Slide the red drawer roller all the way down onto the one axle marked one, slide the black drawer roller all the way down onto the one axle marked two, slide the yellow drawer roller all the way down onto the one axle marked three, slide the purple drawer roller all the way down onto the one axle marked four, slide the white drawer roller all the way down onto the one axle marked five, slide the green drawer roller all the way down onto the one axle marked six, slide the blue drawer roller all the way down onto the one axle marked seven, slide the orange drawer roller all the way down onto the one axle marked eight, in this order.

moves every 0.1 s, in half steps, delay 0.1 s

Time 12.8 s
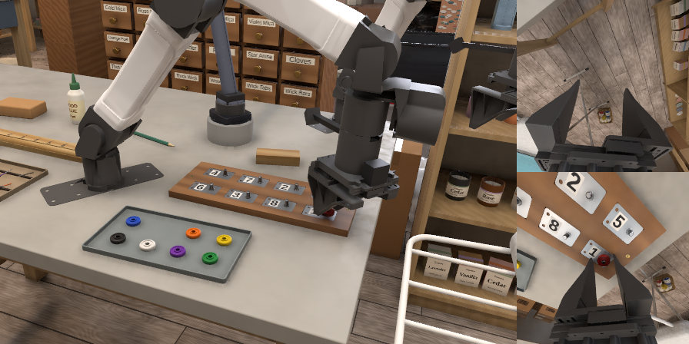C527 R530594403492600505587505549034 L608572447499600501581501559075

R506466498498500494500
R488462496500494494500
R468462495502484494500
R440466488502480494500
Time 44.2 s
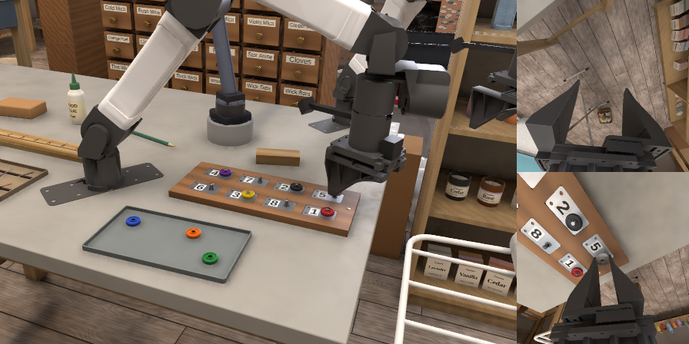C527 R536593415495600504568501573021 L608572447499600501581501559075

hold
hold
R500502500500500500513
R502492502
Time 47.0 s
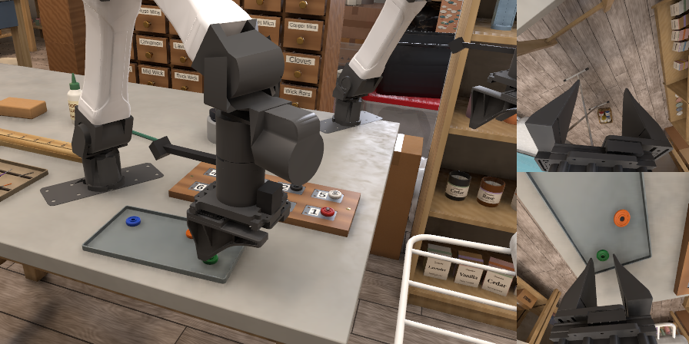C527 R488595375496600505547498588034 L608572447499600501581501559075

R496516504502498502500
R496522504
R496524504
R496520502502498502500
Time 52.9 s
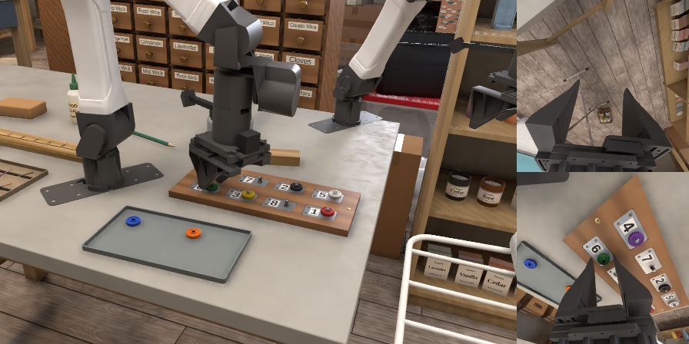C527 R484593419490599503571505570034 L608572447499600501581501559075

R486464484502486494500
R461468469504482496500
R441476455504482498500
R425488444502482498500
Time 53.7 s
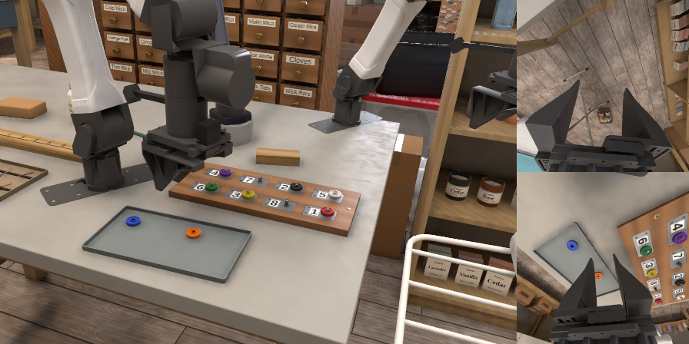C527 R467587404495600503557501582034 L608572447499600501581501559075

R455540471508480498500
R476536489508486498500
R490526496
R496516502
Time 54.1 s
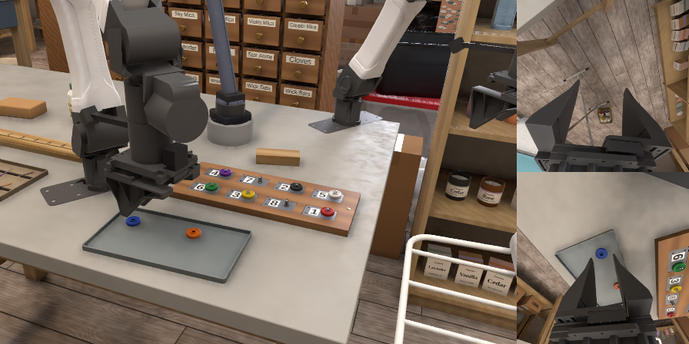C527 R458593397496600506547497588034 L608572447499600501581501559075

hold
hold
hold
R498512502502498500500
R496518502
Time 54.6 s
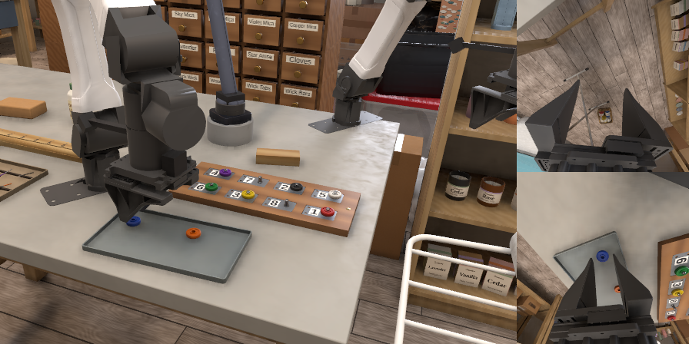C527 R458594396496600506546497589034 L608572447499600501581501559075

R496518502502498500500
R498514502
R500510500
R500508502
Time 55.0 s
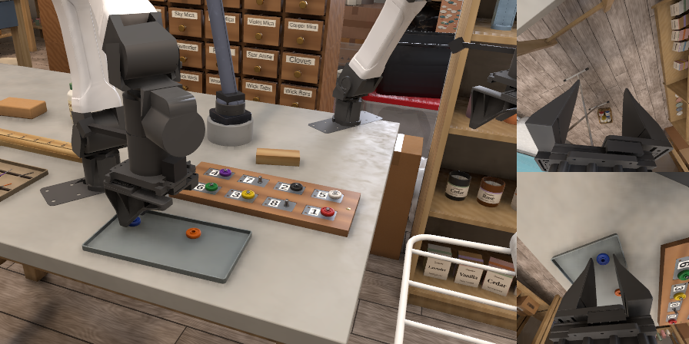C527 R458597396496600506545497589034 L608572447499600501581501559075

hold
hold
R500502500500500500466
R502500500
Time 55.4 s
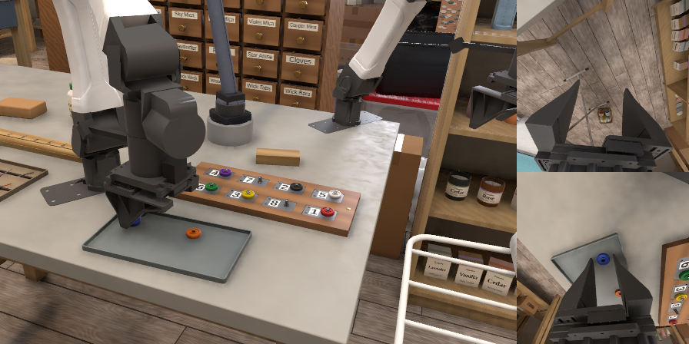C527 R458597396496600506545497589034 L608572447499600501581501559075

hold
hold
R502500498
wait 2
R508486502498502498500
R516470504496504496500
R532458513496504496500
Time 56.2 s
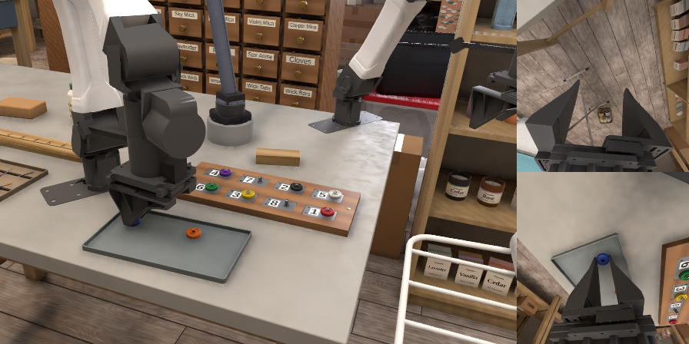C527 R458597397496600506546496589021 L608572447499600501581501559075

R551456525496506496500
R569462542500506500500
R581470556502508502500
R590480564502508502500
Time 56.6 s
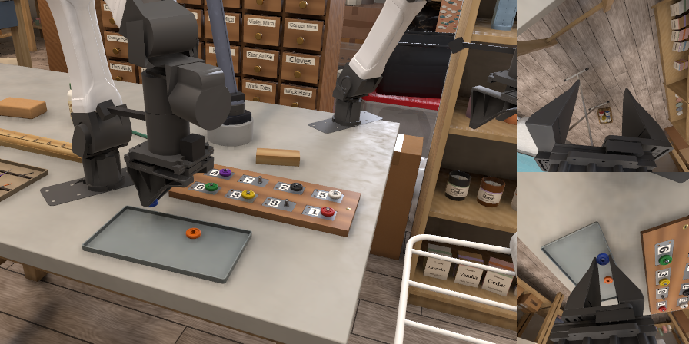C527 R466590401497600505548498588021 L608572447499600501581501559075

R594488566
R602492561500506498500
R608496559498508496500
R601500557498508496500
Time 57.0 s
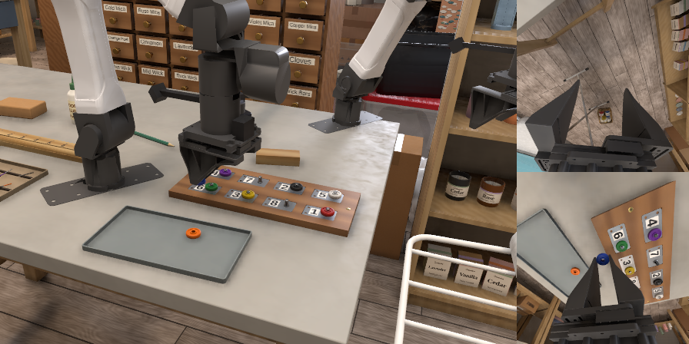C527 R482587412496600505551498586021 L608572447499600501581501559075

R591504556498508496500
R579508548498506498500
R567508538496506498500
R553512527496506498500
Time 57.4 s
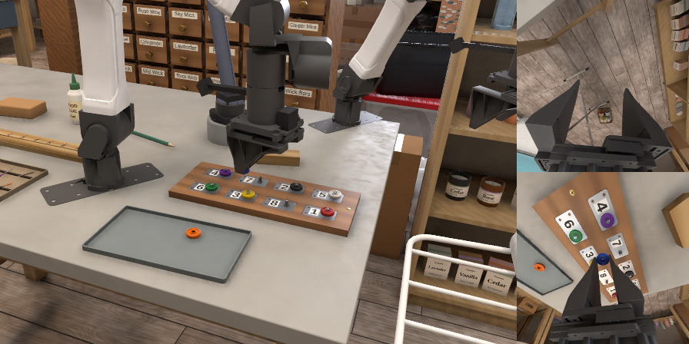C527 R499587422498600504555498583021 L608572447499600501581501559075

R536516517
R516522510498504502500
R502522504498502504500
R500512500
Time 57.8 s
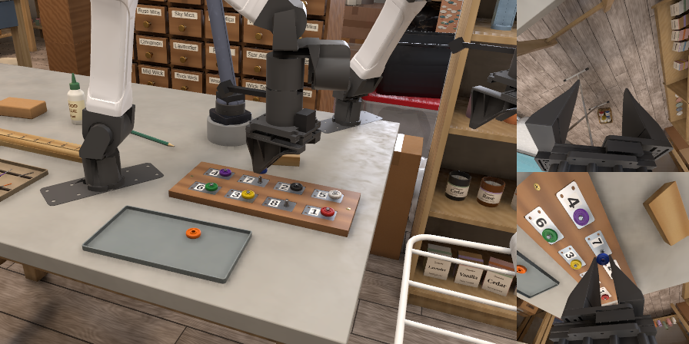C527 R505590426498600502558499582021 L608572447499600501581501559075

R500502498500500500500
R500500498
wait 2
R498506500502494502500
R496510498504492504500
R496514500504492506500
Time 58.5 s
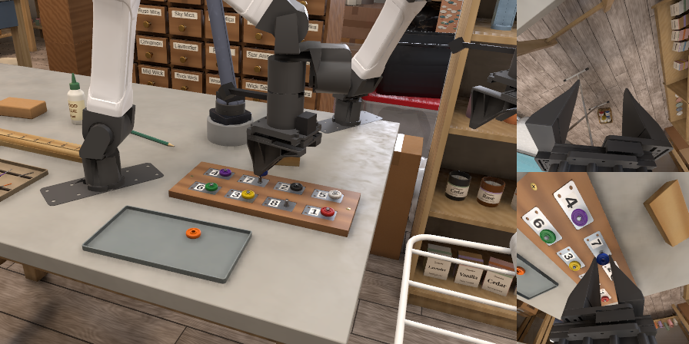C527 R505591426497600503558499582021 L608572447499600501581501559075

R496516500502496506500
R496514500500498506500
R496512500
R498514500
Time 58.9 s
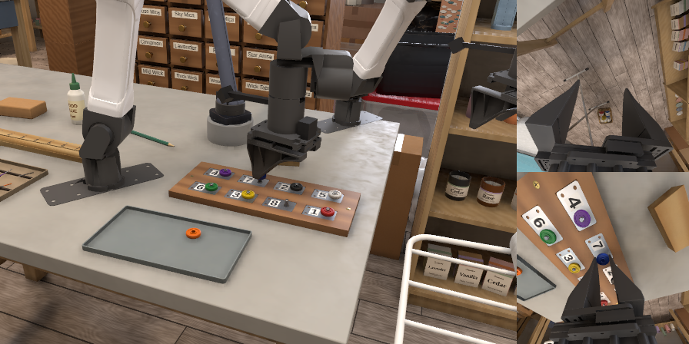C527 R504592426495600503555500584021 L608572447499600501581501559075

R498518502502500502500
R498520502
R496518502500500502500
hold
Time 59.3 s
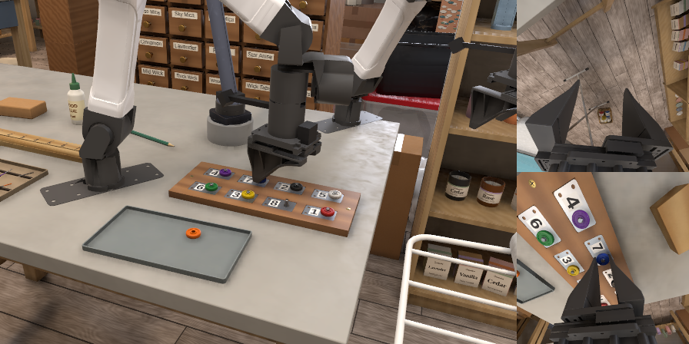C527 R504594426494600504555500584021 L608572447499600501581501559075

hold
R500504502500500500513
R502494504
R504488502500500498500
R510484500500500496500
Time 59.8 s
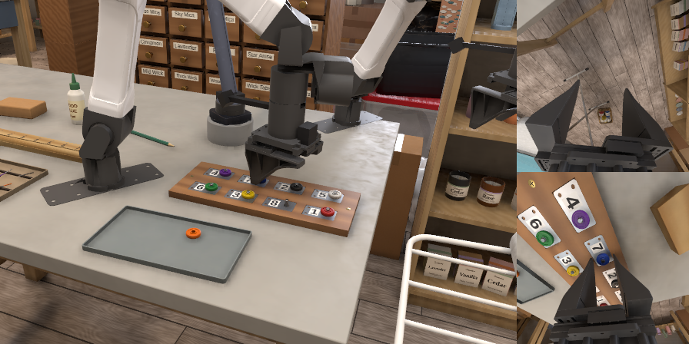C527 R504594426494600504555500584034 L608572447499600501581501559075

R512476500
R510470500
R502464490500498494500
R491460478500496494500
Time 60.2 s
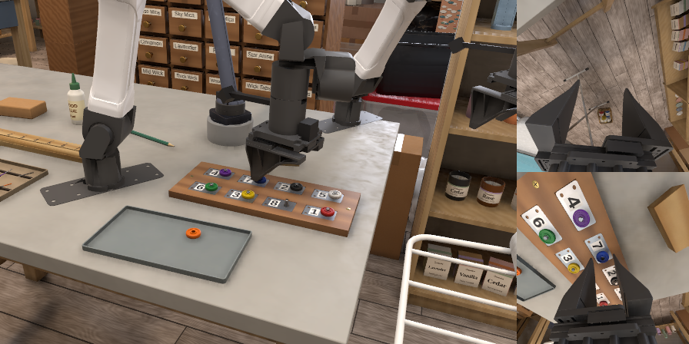C527 R504592426494600504555500584034 L608572447499600501581501559075

R473466457500494498500
R456474435500496500500
R446484421500496500500
R436490414500494500500
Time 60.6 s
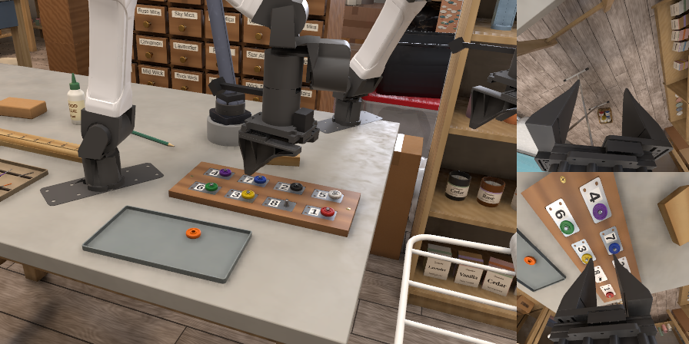C527 R501587419495600504552500585034 L608572447499600501581501559075

R434496412500494500500
R436504412500494500500
R438516416502494502500
R440528421502494502500
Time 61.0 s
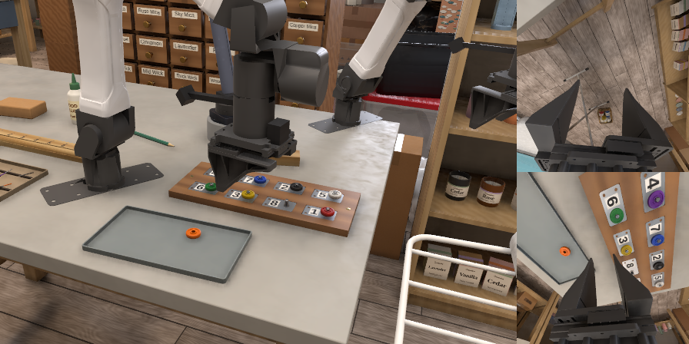C527 R490586403495600504550499587034 L608572447499600501581501559075

R452534439502494502500
R465538457
R477536477
R486530492502498502500
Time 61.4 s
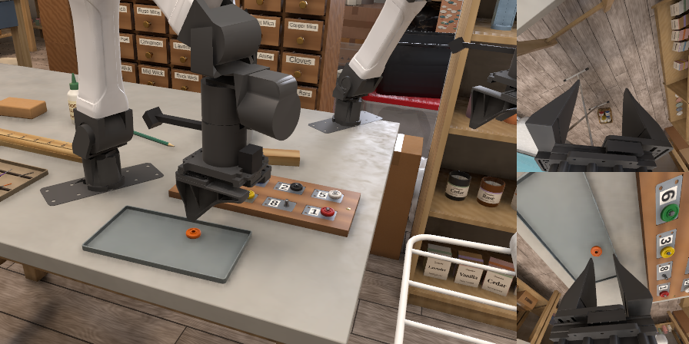C527 R482591391496600504547498588034 L608572447499600501581501559075

R492520498
hold
hold
R494508500
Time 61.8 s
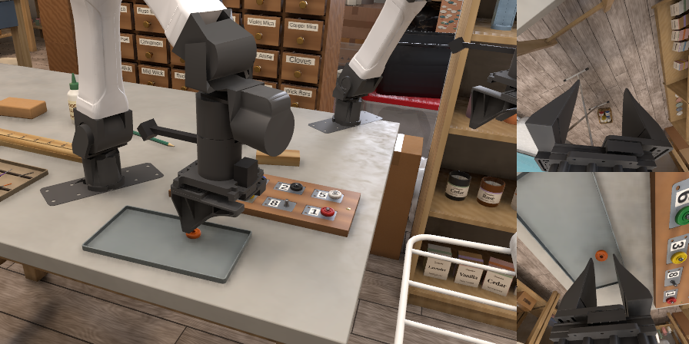C527 R481594390496600505547498588034 L608572447499600501581501559075

R494508500502498502500
R496514500502492502500
R498520498502488502500
R496522500502490502500
R496518500
